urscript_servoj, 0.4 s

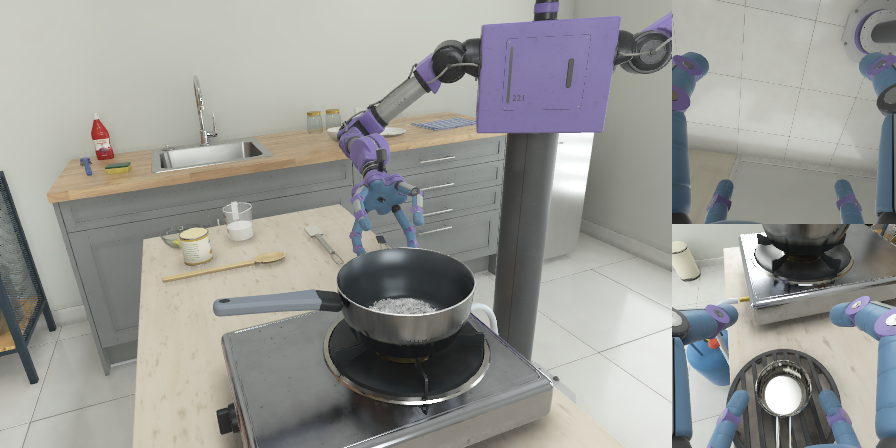R joints -8 54 117 63 -44 149, 635 -353 118, 81 30 -49, -8 -78 -62, 133, tips 0 -76 179, 76 0 179, 0 76 179, -76 0 179. L joints 4 125 77 -101 126 -145, 432 662 481, 0 0 -100, 0 -100 0, 195, tips 0 110 179, 110 0 179, 0 -110 179, -110 0 179. Camera 1552 -206 531, -89 -26 -38, -26 97 -6
servoj([-0.1471, 0.9352, 2.0492, 1.0965, -0.7642, 2.5965]) # right
rq_move(81) # right
set_thumb([0.000, -0.076, 0.179]) # right
set_index([0.076, 0.000, 0.179]) # right
set_middle([0.000, 0.076, 0.179]) # right
set_ring([-0.076, 0.000, 0.179]) # right
servoj([0.0716, 2.1801, 1.3488, -1.7672, 2.2073, -2.5371]) # left
rq_move(0) # left
set_thumb([0.000, 0.110, 0.179]) # left
set_index([0.110, 0.000, 0.179]) # left
set_middle([0.000, -0.110, 0.179]) # left
set_ring([-0.110, 0.000, 0.179]) # left

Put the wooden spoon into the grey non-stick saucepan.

servoj([0.0697, 0.9420, 2.0816, 1.3115, -1.2363, 2.7850]) # right
rq_move(82) # right
